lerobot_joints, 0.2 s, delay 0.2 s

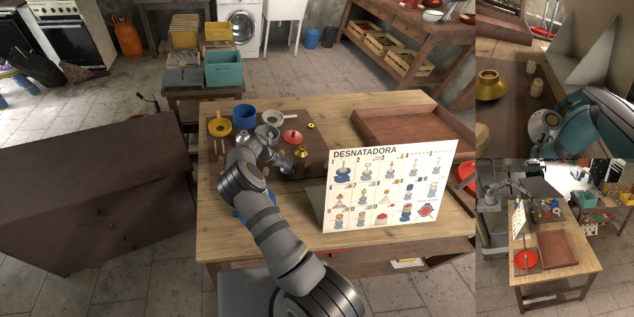R joints -32 74 -48 71 3 59 143, 561 -111 34, 33 -29 -90, -62 -78 2, 38, tips 13 5 105, 13 75 106, 5 37 60. Torso joints 571. Base. Head -6 49. Camera 18 151 741, 66 -7 -75, -10 -99 0
{"j1.pos": -31.9, "j2.pos": 74.3, "j3.pos": -47.8, "j4.pos": 70.9, "j5.pos": 3.4, "j6.pos": 58.5, "j7.pos": 143.2, "grip.pos": 48, "thumb_x.pos": 12.8, "thumb_y.pos": 4.8, "thumb_z.pos": 104.5, "index_x.pos": 13.0, "index_y.pos": 75.2, "index_z.pos": 105.7, "middle_x.pos": 5.2, "middle_y.pos": 36.7, "middle_z.pos": 60.3, "t1.pos": 571.2, "forward.pos": 0.0, "left.pos": 0.0, "turn_left.pos": 0.0, "pan.pos": -5.8, "tilt.pos": 48.8}

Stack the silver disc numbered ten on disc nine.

{"j1.pos": -34.9, "j2.pos": 67.3, "j3.pos": -50.1, "j4.pos": 75.3, "j5.pos": 1.8, "j6.pos": 60.9, "j7.pos": 140.3, "grip.pos": 46, "thumb_x.pos": 12.9, "thumb_y.pos": 6.0, "thumb_z.pos": 104.5, "index_x.pos": 13.0, "index_y.pos": 74.7, "index_z.pos": 105.7, "middle_x.pos": 5.2, "middle_y.pos": 36.7, "middle_z.pos": 60.7, "t1.pos": 571.3, "forward.pos": 0.2, "left.pos": 0.1, "turn_left.pos": 0.0, "pan.pos": -5.8, "tilt.pos": 48.8}
